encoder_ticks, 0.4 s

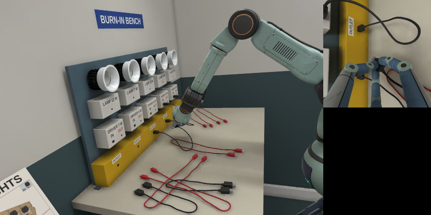R joints 3 33 103 76 -25 133, 611 -143 877, 56 -45 -70, -54 45 -72, 8, tips 0 -6 143, 14 4 146, -15 4 145. Torso joints 229. Base. Camera 180 926 1298, 41 -87 -27, -91 -39 -13
2086,2429,3224,2913,1763,3559,8,0,-6,143,14,4,146,-15,4,145,229,0,0,2048

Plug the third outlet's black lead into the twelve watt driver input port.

2106,2353,3227,3169,1870,3224,13,0,9,133,-16,-9,124,14,-8,125,229,0,0,2048
